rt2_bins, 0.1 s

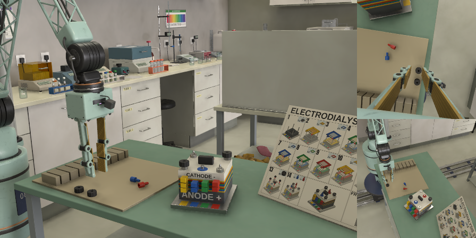R 553 -282 954, 2 1 -100, -44 -90 -1, 40. Base. Camera 1005 -1465 1397, -15 96 -23, 99 15 -3

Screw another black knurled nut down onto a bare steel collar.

0 124 127 120 128 128 130 197 128 128 128
